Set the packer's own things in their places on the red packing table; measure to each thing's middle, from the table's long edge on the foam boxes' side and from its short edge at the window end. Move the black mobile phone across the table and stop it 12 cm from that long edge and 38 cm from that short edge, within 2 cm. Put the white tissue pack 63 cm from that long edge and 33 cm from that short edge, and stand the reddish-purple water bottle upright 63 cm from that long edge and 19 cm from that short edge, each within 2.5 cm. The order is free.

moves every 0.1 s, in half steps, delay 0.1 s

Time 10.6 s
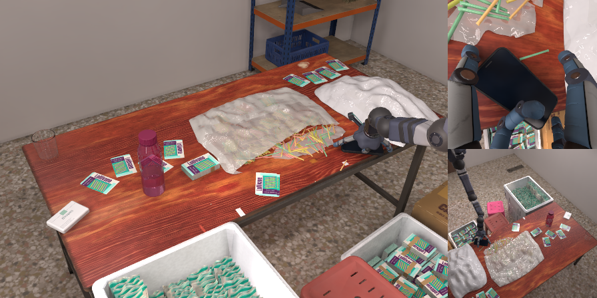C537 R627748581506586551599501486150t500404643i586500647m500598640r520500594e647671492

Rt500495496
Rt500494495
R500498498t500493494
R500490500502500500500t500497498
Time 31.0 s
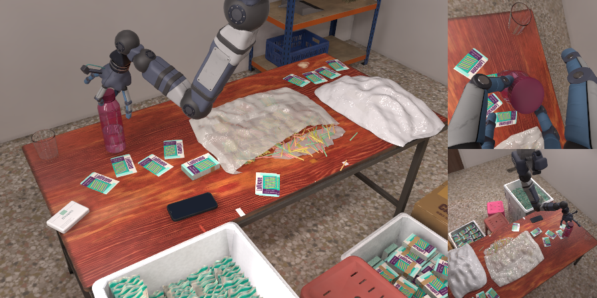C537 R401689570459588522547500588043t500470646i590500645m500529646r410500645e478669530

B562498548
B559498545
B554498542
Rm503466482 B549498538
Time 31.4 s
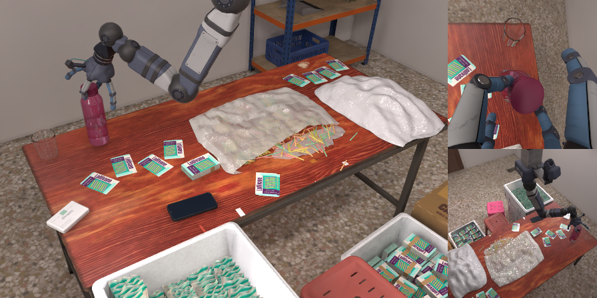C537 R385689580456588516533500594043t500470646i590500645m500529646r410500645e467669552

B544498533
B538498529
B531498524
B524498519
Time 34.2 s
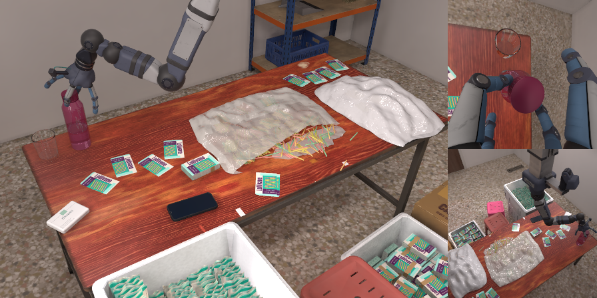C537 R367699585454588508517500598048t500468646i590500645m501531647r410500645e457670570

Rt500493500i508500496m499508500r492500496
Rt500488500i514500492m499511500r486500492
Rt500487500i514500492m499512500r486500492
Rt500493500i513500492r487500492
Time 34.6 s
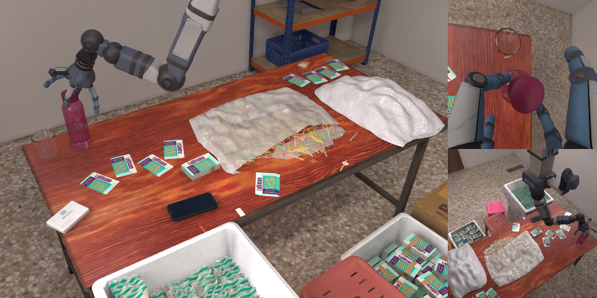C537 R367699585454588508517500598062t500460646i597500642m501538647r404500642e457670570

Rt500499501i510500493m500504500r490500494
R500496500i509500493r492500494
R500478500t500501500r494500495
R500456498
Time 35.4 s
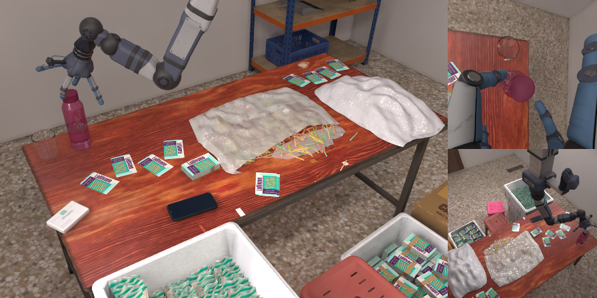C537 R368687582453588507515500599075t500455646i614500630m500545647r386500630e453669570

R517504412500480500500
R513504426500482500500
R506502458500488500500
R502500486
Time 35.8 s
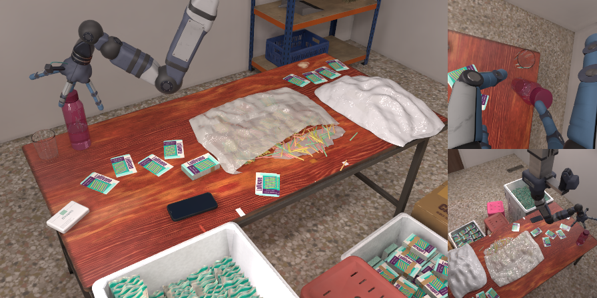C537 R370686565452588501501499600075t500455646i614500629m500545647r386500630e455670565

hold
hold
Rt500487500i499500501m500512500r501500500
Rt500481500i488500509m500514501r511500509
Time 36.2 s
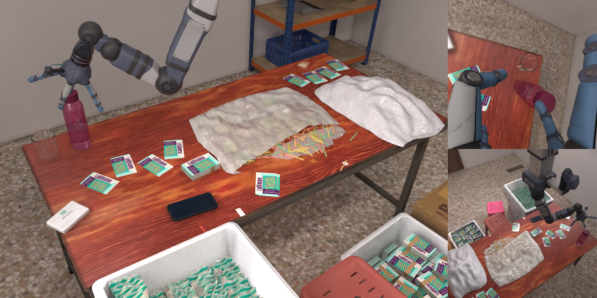C537 R371686563452588500499500600075t500455646i614500629m500545647r386500630e455670564

Rm500514500r512500509
Rt500489500i488500509m500514499r512500509
Rt500492500i487500508m500512499r513500508
Rt500494500i487500507m500510499r513500507
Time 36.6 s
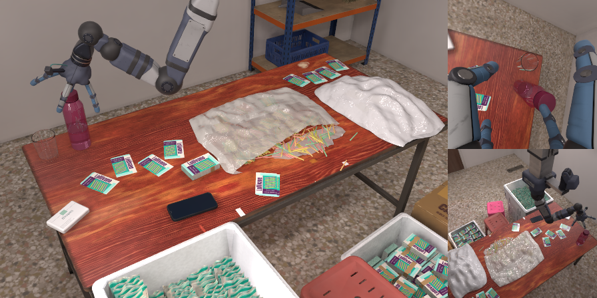C537 R371686563452588500499500600110t500436647i603500638m500561647r397500638e455670564

Rt500494501i489500506m500507500r513500507
Rt500495500i491500504m500505500r514500506
Rt500495500m500505500r514500505
Rt500494499m500504500r514500505
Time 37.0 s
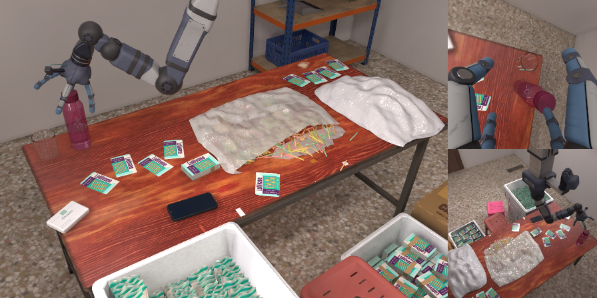C537 R371686563452588500499500600129t500427647i590500645m500572647r412500647e455670564

Rt500496500r514500504
Rt500498500r515500503
R504502498500498500500r515500503
R518504482504488502500r515500502
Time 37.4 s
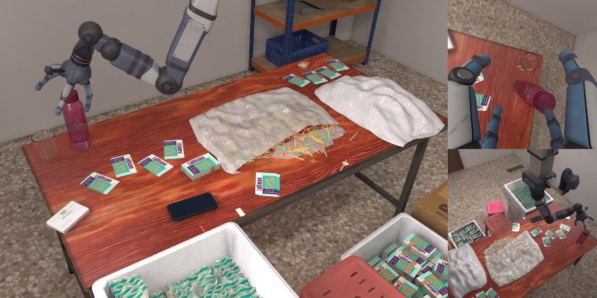C537 R371686563452588500499500600138t500422647i587500646m500576647r430500652e455670564

R532506468510476502500r515500501
R538514462512470500500r515500501
R534524464512468500500r515500500
R532532468512466502500r515500499
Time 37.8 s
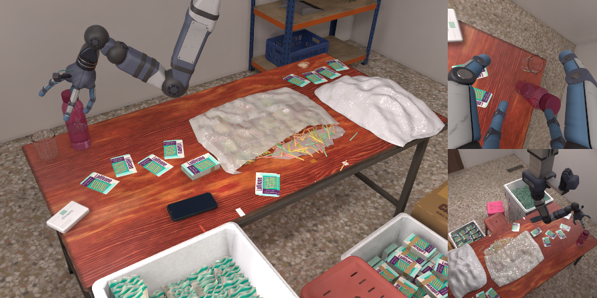C537 R376687557451587498484494598138t500422647i587500646m500576647r448500654e461672563

R530536472514466502500r515500498
R526538476514466502500r514500498
R522538478514468502500r514500497
R522540478514468502500r514500496
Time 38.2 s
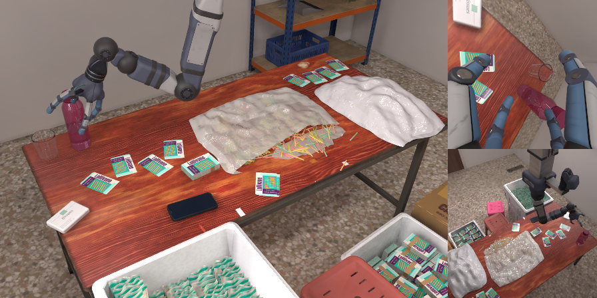C537 R383695550451587494459483590138t500422647i586500646m500576647r466500653e470675562

R520540478512468502500r514500496
R520540480512468504500t500499500r513500495
R520540480514466504500r513500494
R520540482514466504500t500499500r513500494
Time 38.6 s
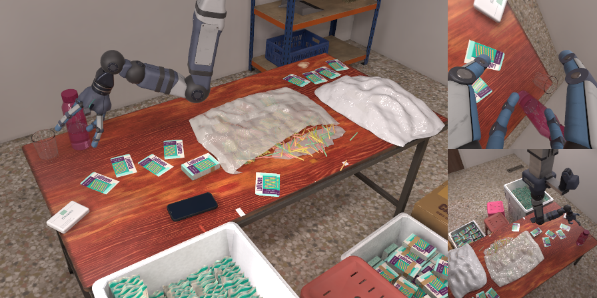C537 R387704546452587491439474575139t500422647i586500646m500576647r482500648e478676562

R518538480514468504500t500499500r512500493
R520540480514468504500t500499500r512500493
R516540482512470504500t500499500r511500492
R514536484508478502500t500499500r511500492
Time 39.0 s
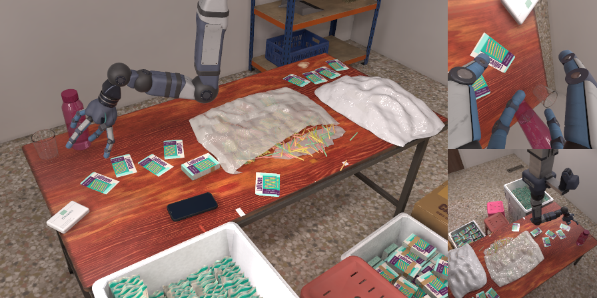C537 R391712542452587489425465557140t500420647i586500646m500576647r496500641e484677563

R512532486500488500500t500499500r510500491
R514532488496492500500t500499500r510500491
R514532488496490498500r509500491
R510532486494492498500r509500490
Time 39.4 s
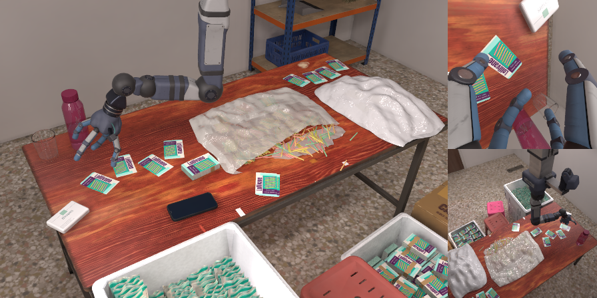C537 R394720539452587485418462543141t500419647i586500646m500576647r510500629e487677564

R508538488486496494500r507500491
R512548490480498488500r505500492
R506546494476500484500r503500494
R504542496474502478500r502500495
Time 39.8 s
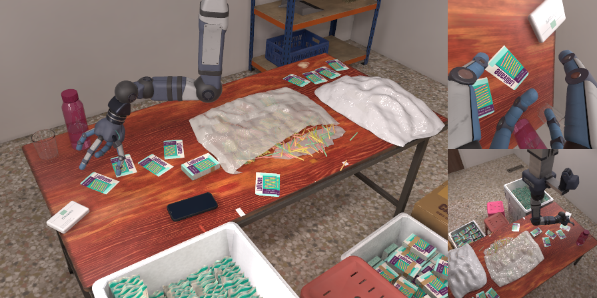C537 R397729536457587475415470543142t500418647i586500646m500576647r519500619e485677565

R500536500474502474500r501500495
R498530502476502472500r501500495
R498520502484500478500r501500495
Rr501500495
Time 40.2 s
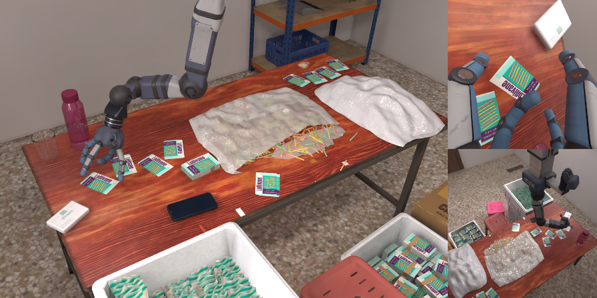C537 R398737535472587459412494548142t500418647i586500646m500576647r521500612e473675568

R500502500498500496500r500500495
R500500500r500500496
Rr500500496
Rr500500496
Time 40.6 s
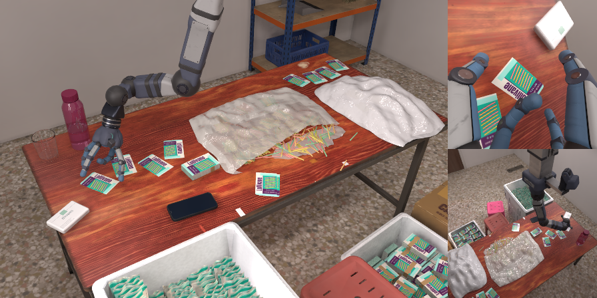C537 R398738535476587456412500548142t500418647i586500646m500576647r522500606e469674569

R496498486500498502500r500500496
R486496464500496502500r500500496
R478492440500494502500r500500496
R471492426500496504500r499500496
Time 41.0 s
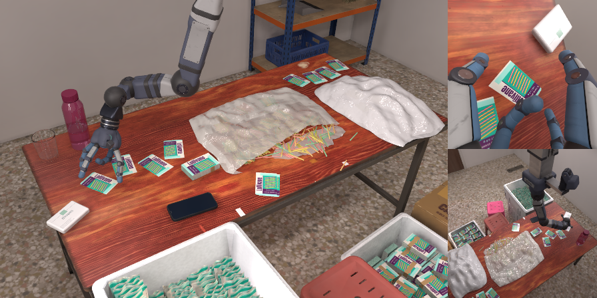C537 R396738531476587456412500547142t500418647i586500646m500576647r522500601e467674568

R469494418500498506500r499500496
R469496412r499500496
R467498412498502502500r499500497
R467500418498504502500
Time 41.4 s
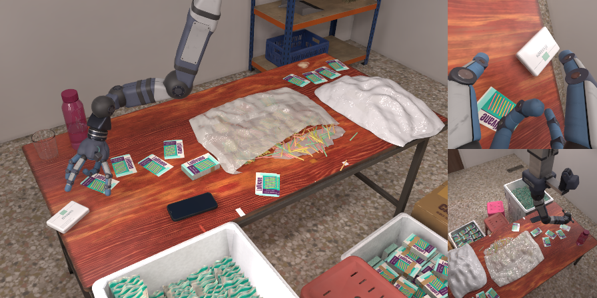C537 R389736514475586456411497545142t500418647i586500646m500576647r521500596e462673562

R473504428498504500500r500500499
R476506436496504500500
R478506448496502500500
R484506458496502498500
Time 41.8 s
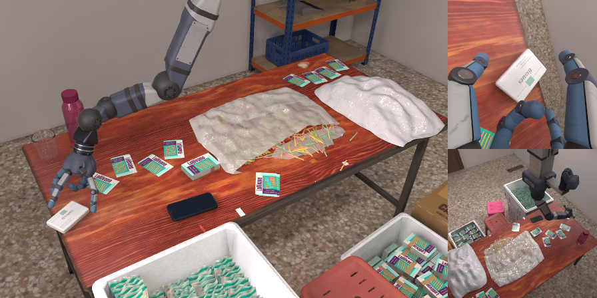C537 R383737497474585455412498547142t500418647i586500646m500576647r520500594e455669554

R490502472
R496500488
hold
hold
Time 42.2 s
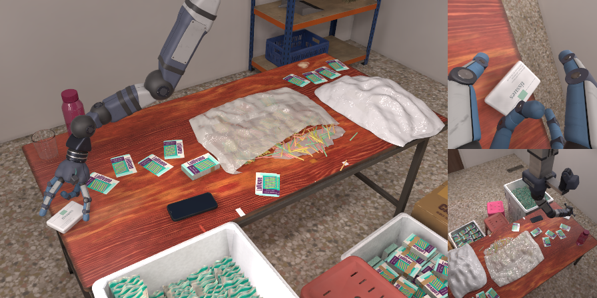C537 R380738490475585454412500548142t500418647i586500646m500576647r521500594e450666550

Rt500502500m500498500
Rt500511501m500490501
Rt500512501m500490501
Rt500512500m500490501
Rt500511499m500492500
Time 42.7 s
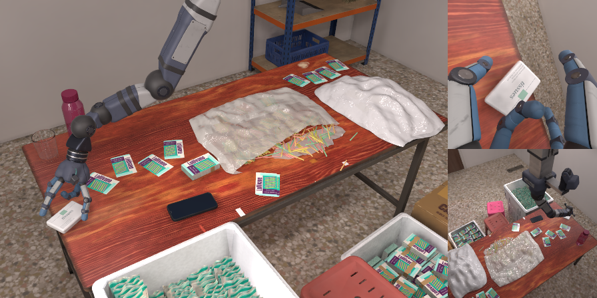C537 R380738491474585453412500548125t500428648i586500646m500569647r521500594e450666550

Rt500508499
Rm500495499
Rt500502500
hold
hold
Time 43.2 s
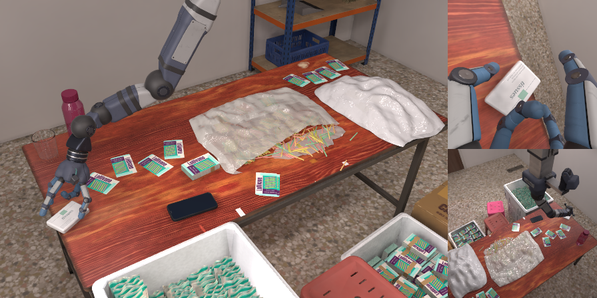C537 R380738491474585453412500548104t500439647i586500646m500559647r521500594e450666550

hold
R500520502502500502500
R500538504502500504500
R500538502500502500500
R500528502498504496500
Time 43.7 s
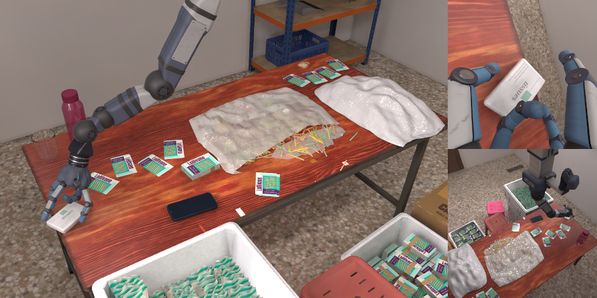C537 R381743491473585454412499548103t500439647i586500646m500559647r521500594e450666550

R498514502
hold
hold
hold
Rt500520500m500488500
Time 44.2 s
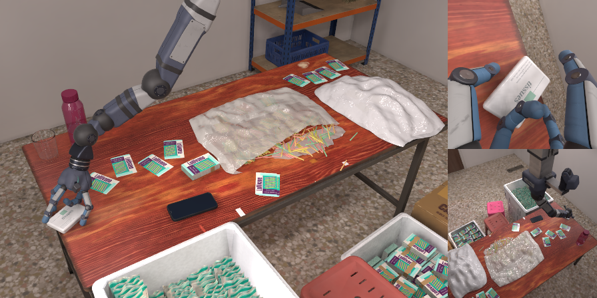C537 R380746491474585454413500549103t500439647i586500646m500559647r521500594e448665549

Rm500490501
Rt500517499m500491501
Rm500492501
Rm500491501
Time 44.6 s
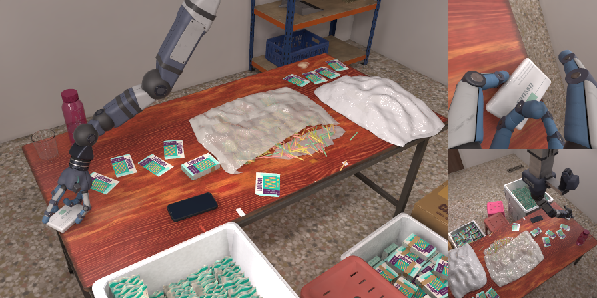C537 R380746491474585454413500549074t500459647i586500646m500549647r521500594e448665549

Rt500502500
Rt500504500m499490500
Rt500506500
Rt500508499m499491499
Rt500510498
Rt500511497
R500502500
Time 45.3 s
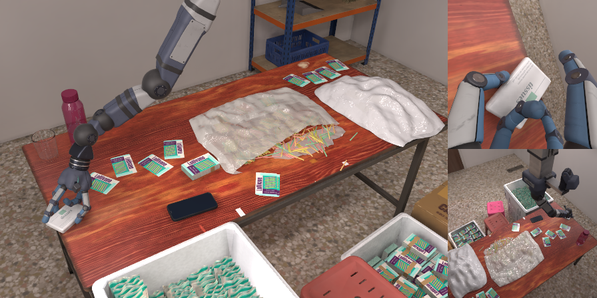C537 R380746491474585454413500549071t500460647i586500646m500546649r521500594e449665549

hold
R500498500
R500488500502500504500
R500476500504500506500
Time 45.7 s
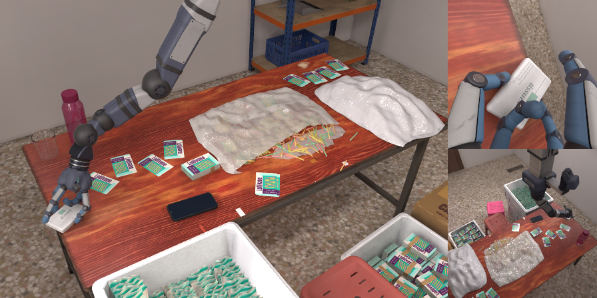C537 R380746491474585454413500549070t500461647i586500646m501547649r521500594e449665549

R502466502504506504500
R502462508502516504500
R504466514500524500500
R504476520498526496500
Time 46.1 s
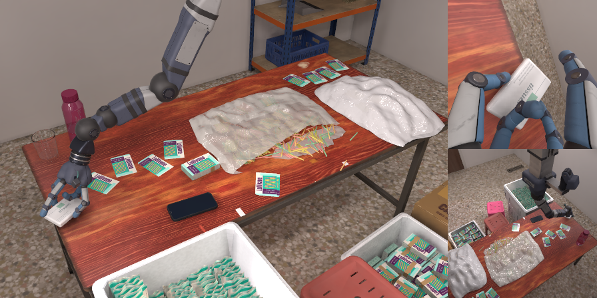C537 R380739492468585458416496554070t500462647i586500646m499548649r521500594e455669550

R502482526496526496500
R504490530496526496500
R504496520498516498500
hold
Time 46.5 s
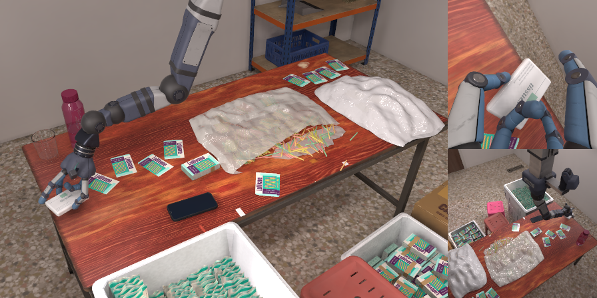C537 R381735498463585463429500570070t500462647i586500646m499548649r521500594e462672553

hold
R500500500500500500500
R500500504500502500500
R510500524500506500500
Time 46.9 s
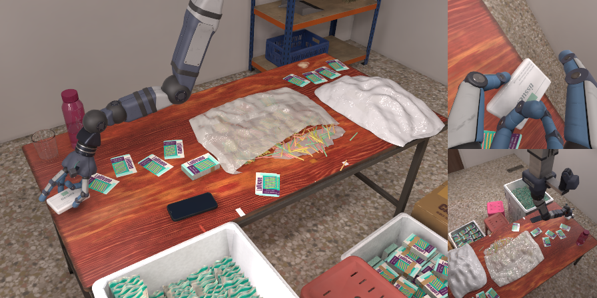C537 R381734499462585463430500572070t500462647i586500646m499548649r521500594e462672553

R522500546502510502500
R533500568504514502500
R537498578502518502500
R539498588502524502500
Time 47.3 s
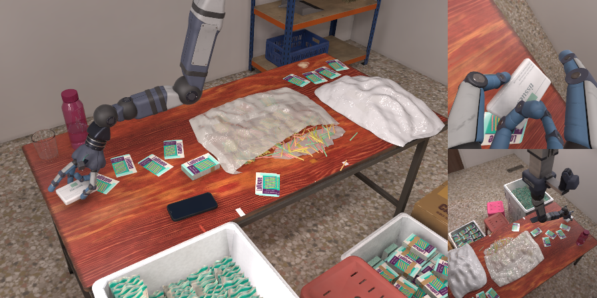C537 R387734510458585468437498577070t500462647i586500646m499548649r521500594e471675558

R541498592502526500500
R541496592502526500500
R541496594500528500500
R543498594500532498500
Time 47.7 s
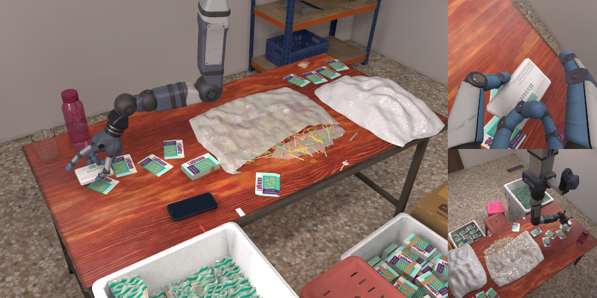C537 R394733528453585476451497587070t500462647i586500646m499548649r521500594e487677564

R541498592500534498500
R537498590500534500500
R535498592500534500500
R529498590500536500500
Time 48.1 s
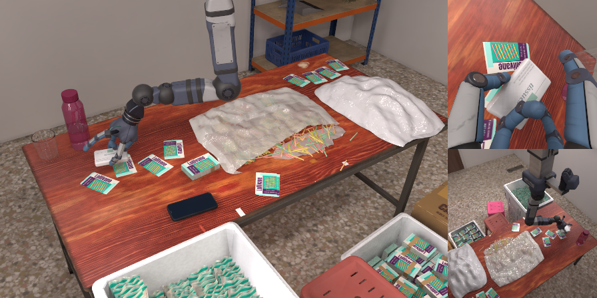C537 R405733551449585489477499597070t500462647i586500646m499548649r521500594e501676565

R523498586500536500500
R515500586502536498500
R505502588502536498500
R489502590500534500500
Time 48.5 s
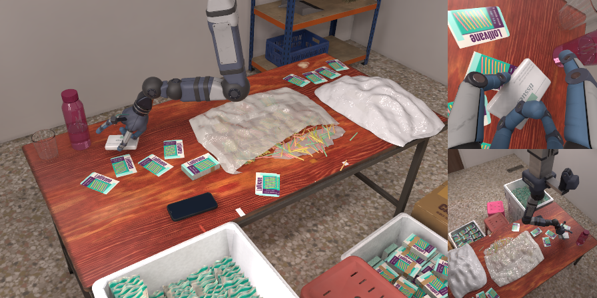C537 R410733571449586502504499600070t500462647i586500646m499548649r521500594e508675562

R477504592500534500500
R463508588500530500500
R455514578500526500500
R457522568502520500500
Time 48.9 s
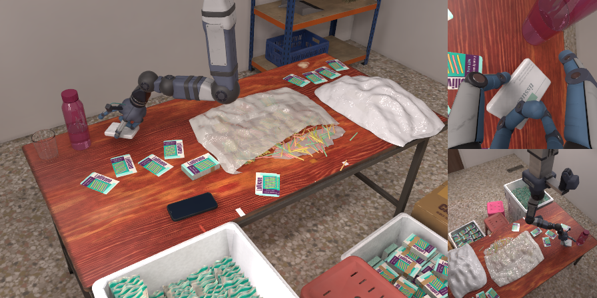C537 R405734588450586512525500597070t500462647i586500646m499548649r521500594e500676561

R464528554502516500500
R476534538500512500500
R484536524500506500500
R492532514
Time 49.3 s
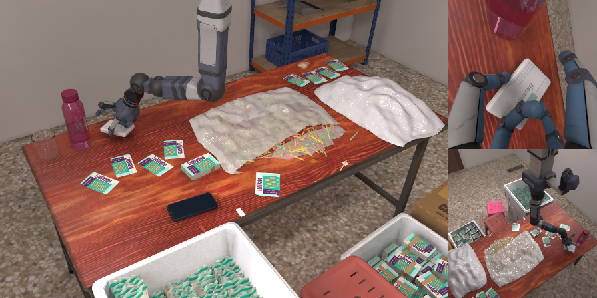C537 R397741601452586519537501593070t500462647i586500646m499548649r521500594e489677565

R496526506502502500500
R498514502
hold
hold
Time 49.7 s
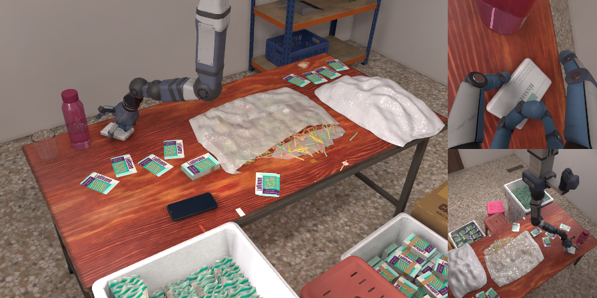C537 R396746603453586520539500592070t500462647i586500646m500548649r521500594e486677566

Rt500483500m500514500
Rt500482500
Rt500481500m500514500
Rt500492499m500510498
Rt500501500m500504498
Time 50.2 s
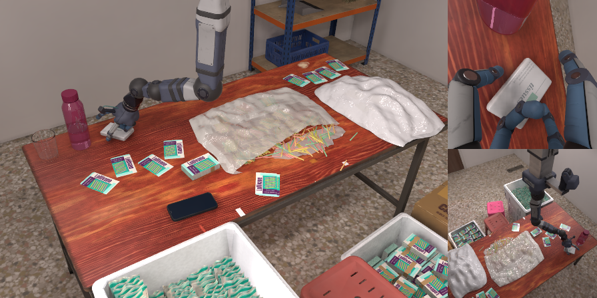C537 R396746603453586520538500592100t500445647i586500646m500560649r521500594e486677566

Rt500505500m500501498
Rm500499498
Rm500499499
hold
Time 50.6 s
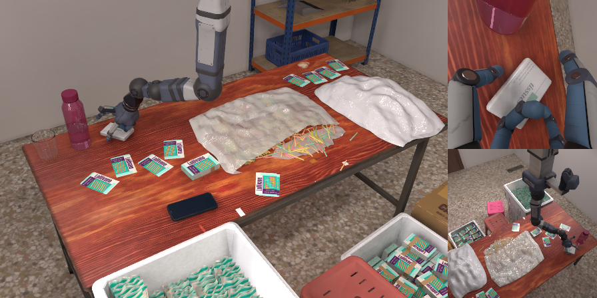C537 R396746603453586520538500592100t500447647i586500646m500563647r521500594e486677566

hold
R500476500
R502448502498502498500
R514430510498506498500
R528424520500508498500
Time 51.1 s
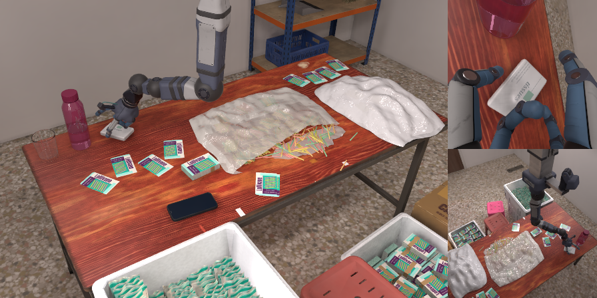C537 R396740603453586520539500592100t500447647i586500646m500563647r521500594e487677565

R550434532500514498500
R566448544498522498500
R572460547498524498500
R568466547500522498500
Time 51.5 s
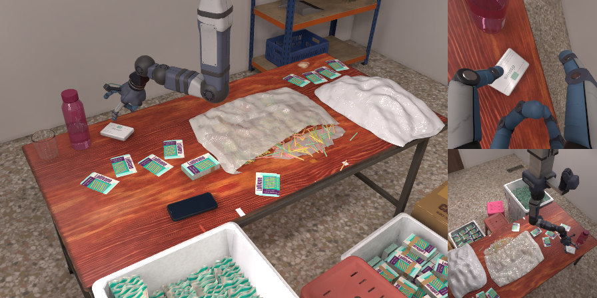C537 R407725609456587524549500587100t500447647i586500646m500563647r521500594e493677563

R562472544500522498500
R552476536500518498500
R530488522500510498500
R512498512
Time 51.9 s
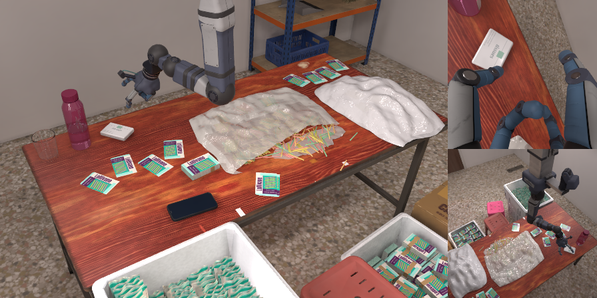C537 R420719617461587530561500579100t500447647i586500646m500563647r521500594e497677559

hold
hold
hold
hold
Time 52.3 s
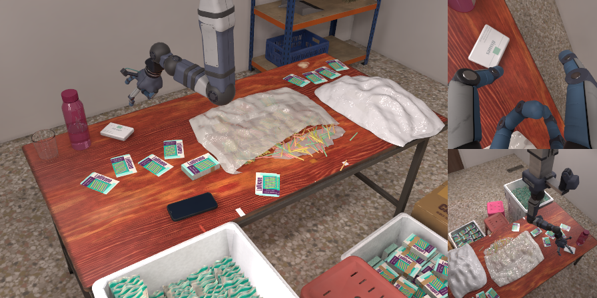C537 R421718619462587530563500578100t500447647i586500646m500563647r521500594e497677559

hold
hold
hold
hold
